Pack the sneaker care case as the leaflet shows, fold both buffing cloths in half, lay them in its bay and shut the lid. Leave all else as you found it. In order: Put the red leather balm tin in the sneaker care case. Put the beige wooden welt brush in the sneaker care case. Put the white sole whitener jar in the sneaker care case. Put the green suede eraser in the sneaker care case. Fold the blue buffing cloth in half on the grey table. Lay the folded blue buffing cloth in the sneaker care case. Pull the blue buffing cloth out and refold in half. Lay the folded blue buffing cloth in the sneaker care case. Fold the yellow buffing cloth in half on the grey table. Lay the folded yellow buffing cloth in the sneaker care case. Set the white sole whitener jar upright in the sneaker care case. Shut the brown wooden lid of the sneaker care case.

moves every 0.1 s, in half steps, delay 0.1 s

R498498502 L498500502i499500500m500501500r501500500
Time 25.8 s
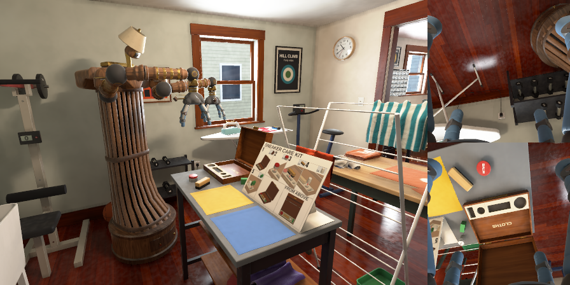C513 R468545594500600500555500584195t500390679i609500679m500609679r391500679e369474561 L496552707500600500445500416196t500610679i610500679m500390679r390500679e411494648

R496500499503498497500t500506500i494500500m500494500r506500500 L507494505501500494500t500494500i494500500m500506500r506500500
R494504491511496494500t500512500i489500500m500489500r511500500 L523484509501498485500t500488500i488500500m500512500r512500500
R488510482520494488500t500511500i489500500m500489500r511500500 L540472514501498477500t500489500i489500500m500512500r512500500
R482516475529492481500t500508500i489500500m500489500r511500500 L557462518501498469500t500491500i489500500m500511500r511500500
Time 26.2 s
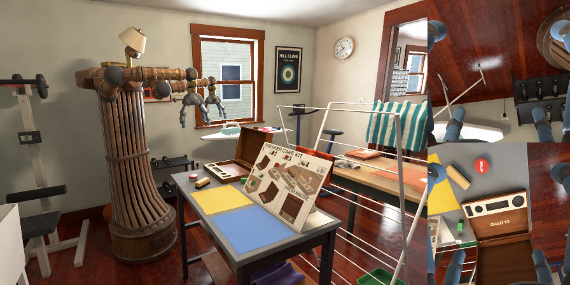C513 R467547592505600508552491585178t500401679i599500679m500599679r401500679e363478557 L501549708510600501446506416178t500599679i598500679m500402679r402500679e411494648

R477520468537490473500t500506500i489500500m500489500r511500500 L575452523503496458500t500494500i489500500m500511500r511500500
R470524464542488466500t500505500i489500500m500489500r511500500 L591440525506496452500t500495500i489500500m500511500r511500500
R465524461544490460500t500506500i489500500m500489500r511500500 L600432527507498447500t500494500i489500500m500511500r511500500e508522500
R463522463546494457500t500507500i489500500m500489500r511500500 L602428529509500445500t500493500i489500500m500511500r511500500
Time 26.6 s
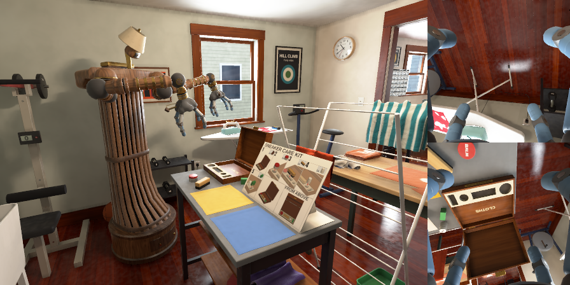C513 R462552584525589538538454580158t500409679i586500679m500586679r414500679e341499546 L522537713541591505453526415157t500591679i586500679m500415679r415500679e413497648

R465522469544498458500t500508500i489500500m500489500r511500500 L595426524510502443500t500492500i489500500m500511500r511500500
R466520475540500457500t500508500i489500500m500489500r511500500e403636507 L588426518512502442500t500492500i489500500m500511500r512500500
R467518479536502457500t500508500i489500500m500489500r511500500 L578428510514504442500t500491500i488500500m500512500r512500500
R467516481534506458500t500509500i489500500m500489500r511500500 L564430502516506443500t500491500i488500500m500512500r512500500e484582503
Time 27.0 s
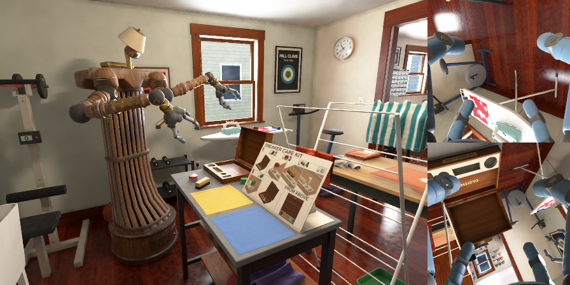C513 R456555579547565560520426564137t500418679i574500679m500574679r426500679e323522545 L540522717571570511465547419136t500582679i574500679m500426679r427500679e414504649

R468518482534508460500t500509500i488500500m500488500r512500500 L550432495517506445500t500491500i488500500m500512500r512500500
R468516484534510458500t500509500i488500500m500488500r512500500 L539434490515506448500t500491500i488500500m500512500r512500500
R471516488532512458500t500510500i488500500m500488500r512500500 L530436487514506450500t500490500i488500500m500512500r512500500
R473512489532514460500t500511500i487500500m500487500r513500500 L526442486514508452500t500488500i487500500m500512500r512500500
